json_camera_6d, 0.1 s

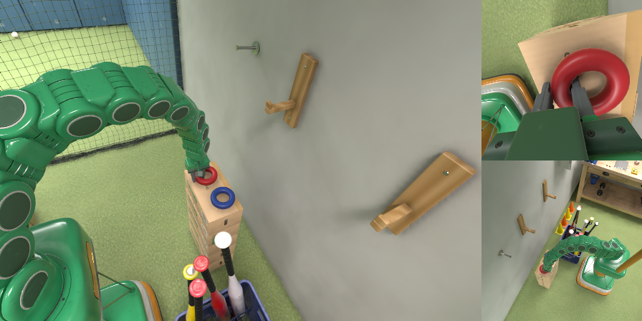R -195 78 1113, -10 67 73, 90 -25 35, 31. Camera 1498, 10 -67 -73
{"arm": {"position": [-0.195, 0.078, 1.113], "rotation": [-0.417, -0.697, 0.584, 0.904, -0.247, 0.350], "gripper": 0.031}}

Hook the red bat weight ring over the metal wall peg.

{"arm": {"position": [-0.195, 0.077, 1.114], "rotation": [-0.417, -0.697, 0.584, 0.904, -0.253, 0.344], "gripper": 0.000}}
